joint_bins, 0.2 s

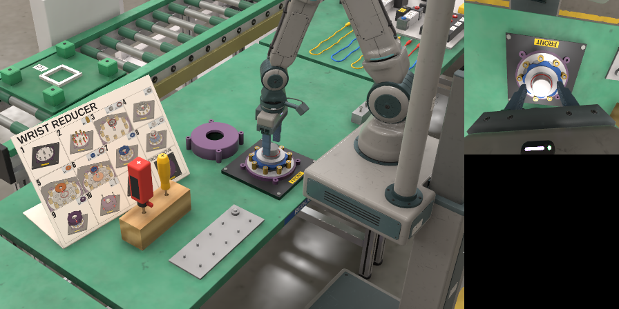R joints -15 21 13 143 -16 18 27, 334 135 88, 0 -1 -100, -27 96 -1, 62. Torso joints 601. Base. Camera -562 1339 1152, 53 -61 -59, -76 -65 0

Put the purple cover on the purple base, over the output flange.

135 126 131 121 135 137 125 61 128 128 128 128
